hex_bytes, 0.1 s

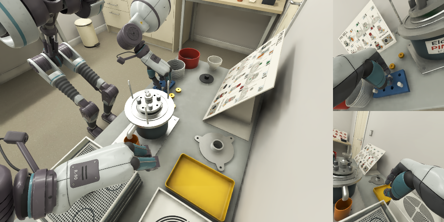R -62 360 135, 36 87 32, 89 -43 16, 15, tips 21 40 153, 30 76 154, 6 75 154. L -18 496 560, 12 99 5, -94 9 34, 4, tips 21 -41 153, 24 -76 155, 9 -54 85. Base. Camera 540, 0 77 63, 100 -1 0

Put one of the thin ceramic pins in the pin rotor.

800800800800800800E028008008008008008008008008007F38028127FE7FF7F6F0C7FF80E80080080080080080080D800800800
